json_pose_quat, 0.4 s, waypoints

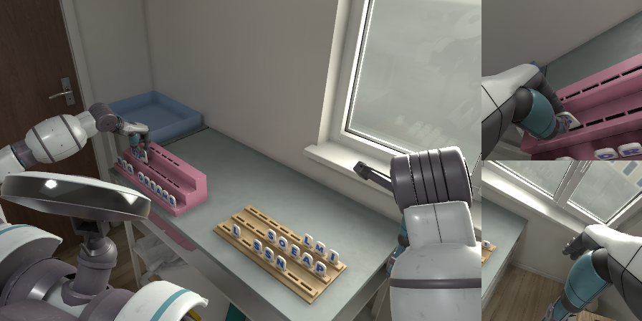R 379 -579 1248, 1 0 -100, 87 -50 1, 119, tips 21 -14 152, 30 130 154, 6 130 155. L 836 425 956, 12 -2 -99, -98 15 -12, 0, tips 22 -48 153, 25 -68 155, 9 -56 78. Camera -183 -473 1738, 77 34 -53, 41 -91 1
{"right": {"position": [0.379, -0.579, 1.248], "rotation": [0.002, 0.865, 0.501, 0.003], "gripper": 0.119, "thumb": [0.021, -0.014, 0.152], "index": [0.030, 0.130, 0.154], "middle": [0.006, 0.130, 0.155]}, "left": {"position": [0.836, 0.425, 0.956], "rotation": [0.040, -0.651, 0.757, -0.044], "gripper": 0.000, "thumb": [0.022, -0.048, 0.153], "index": [0.025, -0.068, 0.155], "middle": [0.009, -0.056, 0.078]}}

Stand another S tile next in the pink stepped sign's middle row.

{"right": {"position": [0.379, -0.580, 1.247]}, "left": {"position": [0.835, 0.425, 0.933], "rotation": [0.040, -0.651, 0.757, -0.045], "gripper": 0.001, "thumb": [0.022, -0.047, 0.153], "index": [0.025, -0.070, 0.155]}}
